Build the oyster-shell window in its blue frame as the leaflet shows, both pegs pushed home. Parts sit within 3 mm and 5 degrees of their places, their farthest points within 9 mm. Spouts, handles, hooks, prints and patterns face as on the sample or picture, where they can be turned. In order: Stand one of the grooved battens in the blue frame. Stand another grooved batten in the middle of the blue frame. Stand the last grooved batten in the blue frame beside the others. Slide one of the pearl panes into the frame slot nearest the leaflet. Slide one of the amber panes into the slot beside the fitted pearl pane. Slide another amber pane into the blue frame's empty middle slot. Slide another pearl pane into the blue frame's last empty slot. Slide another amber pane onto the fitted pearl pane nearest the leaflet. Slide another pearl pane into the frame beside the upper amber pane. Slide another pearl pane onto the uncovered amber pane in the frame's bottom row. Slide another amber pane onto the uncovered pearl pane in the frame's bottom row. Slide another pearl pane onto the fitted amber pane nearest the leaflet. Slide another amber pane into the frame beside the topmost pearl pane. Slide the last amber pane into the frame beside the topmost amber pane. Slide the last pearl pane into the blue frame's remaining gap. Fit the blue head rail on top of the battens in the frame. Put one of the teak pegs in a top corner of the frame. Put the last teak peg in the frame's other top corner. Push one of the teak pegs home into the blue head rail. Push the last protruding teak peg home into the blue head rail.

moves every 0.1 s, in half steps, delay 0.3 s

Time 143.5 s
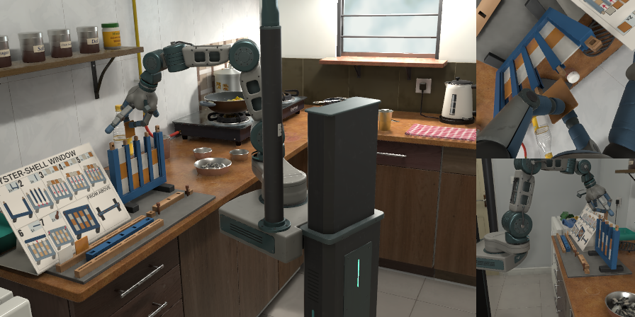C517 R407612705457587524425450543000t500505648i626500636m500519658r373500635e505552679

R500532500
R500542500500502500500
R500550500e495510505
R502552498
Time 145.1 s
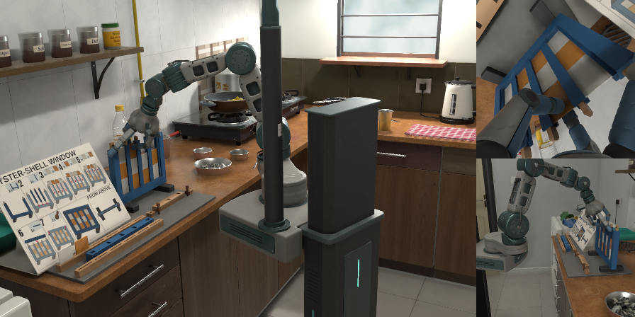C517 R407631705457587525425450544004t500500652i626500636m500523657r373500635e503554680

Rt500506497m500507501
Rt500506497m500505501
hold
hold
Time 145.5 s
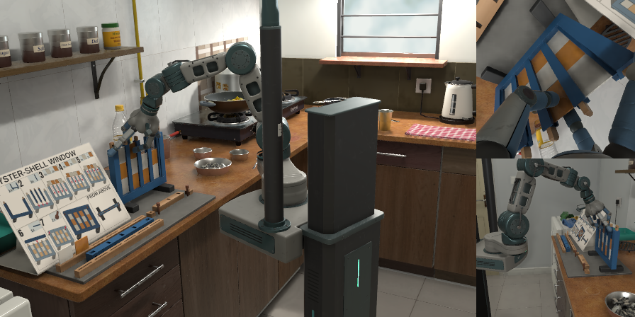C517 R407631705457587525425450544014t500497654i626500636m500530657r373500635e503554680

R500488500
R502474500
R509456494
R522448486
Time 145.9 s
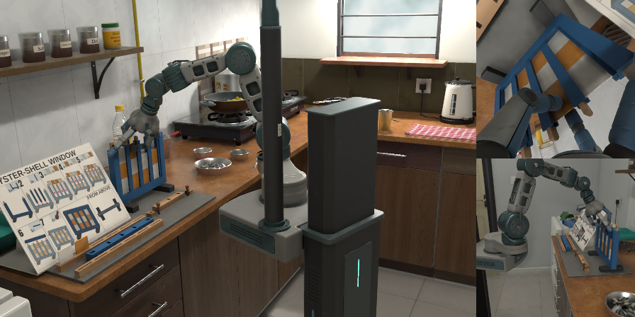C517 R407630705457587525425450544013t500500652i626500636m500532658r373500635e503554680

R552462469
R575484451
R567502430
R541518414
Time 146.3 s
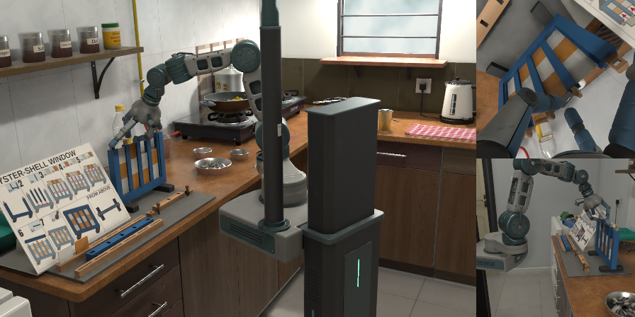C517 R412622702457587525425450544013t500500652i626500636m500532658r373500635e510552679

R500532405
R471538401
R459542401
R460542403
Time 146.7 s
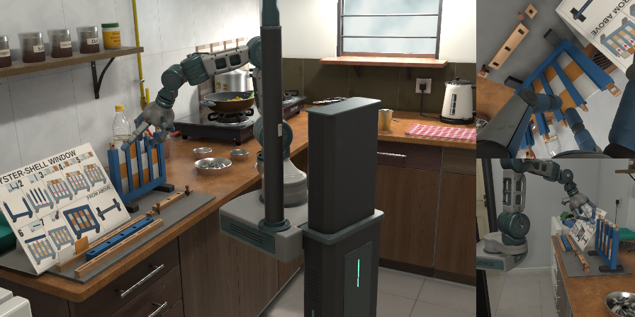C517 R421624685456586525425450544013t500500652i626500636m500532658r373500635e517550676

R462540405500498500500
R462540405
R462542403
R460542403e438528441
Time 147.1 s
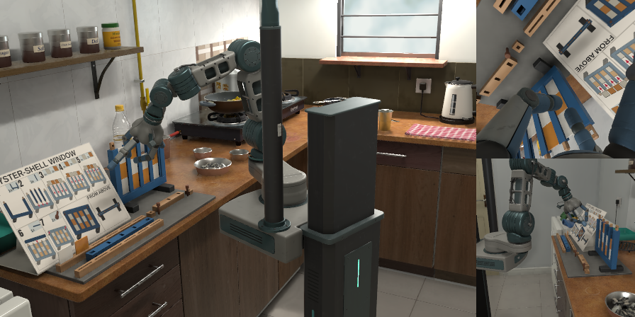C517 R413633664457587525425450543013t500500652i626500636m500532658r373500635e503552669

R460542405
R462540405
R462540403
R462542403
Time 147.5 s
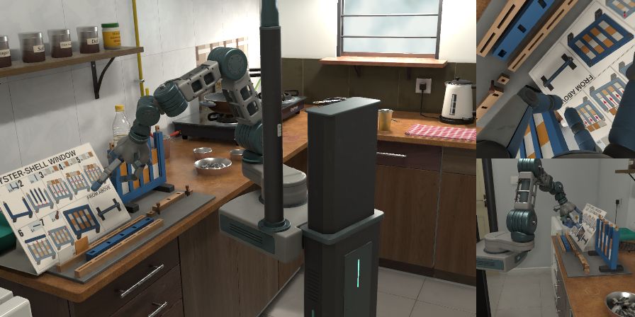C517 R404642644457587525425450543013t500500652i626500636m500532658r373500635e489557656

R462540403
R460540403
R462540405
R463542409
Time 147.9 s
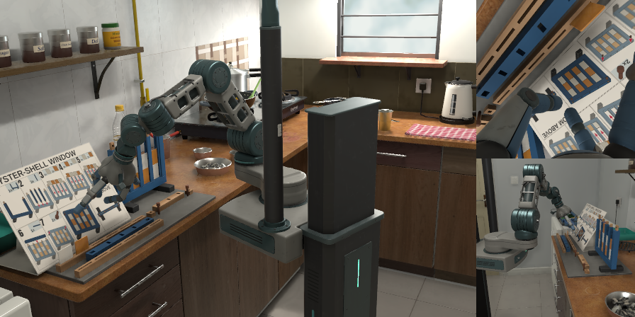C517 R396651623457587525425450543013t500500652i626500636m500532658r373500635e476564641

R469546424
R476554443
R487554470
R496550488
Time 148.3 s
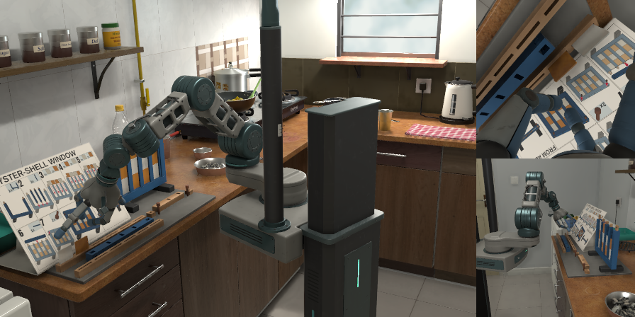C517 R388660604457587525425450543013t500500652i626500636m500532658r373500635e466573625

R496538503
R495524505
R495510505
hold
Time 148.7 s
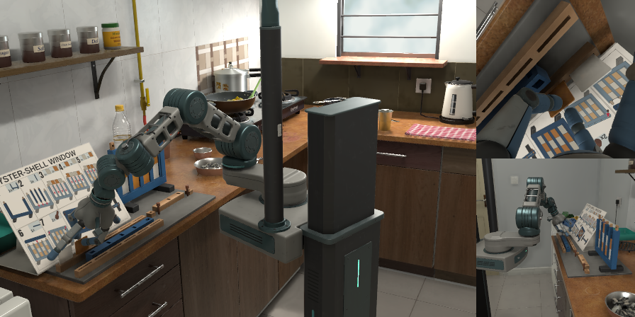C517 R386671600457587525425450543013t500500652i626500636m500532658r373500635e462579620

hold
hold
R502500498
hold
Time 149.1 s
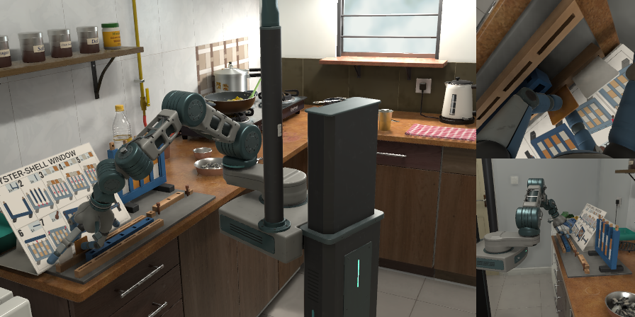C517 R386672600457587525425450543013t500500652i626500636m500532658r373500635e461580620

Rt500506495m500495501
hold
Rm500495501
Rm500493500
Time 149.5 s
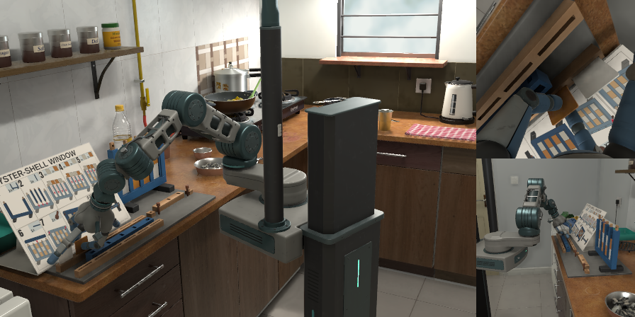C517 R386672600457587525425450543011t500501651i626500636m500532658r373500635e461580620

Rm500492499
hold
hold
R500500502m500495498
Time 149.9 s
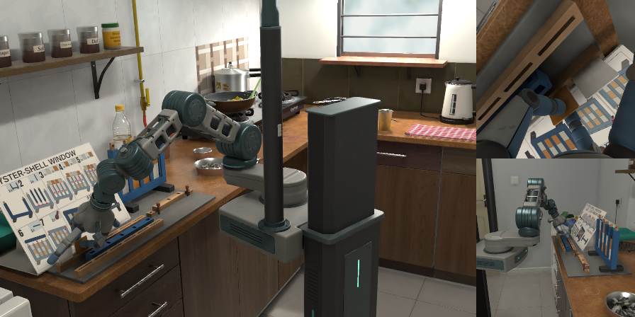C517 R386672600457587525425450543000t500506647i626500636m500524658r373500635e461580620

Rm500493498
Rm500492497
Rt500501500m500491496
Rm500491496
hold
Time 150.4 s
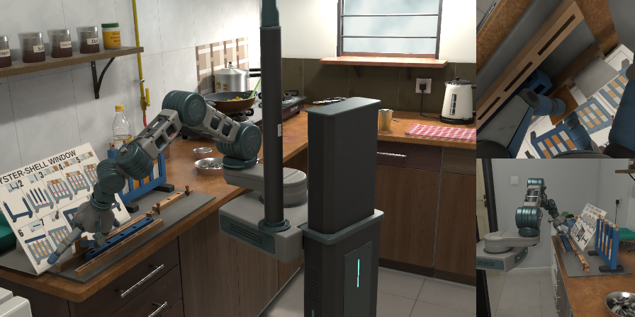C517 R386672600457587525425450543000t500505648i626500636m500521658r373500635e461580620

R500494500
R500482500
R500462500
R500440500
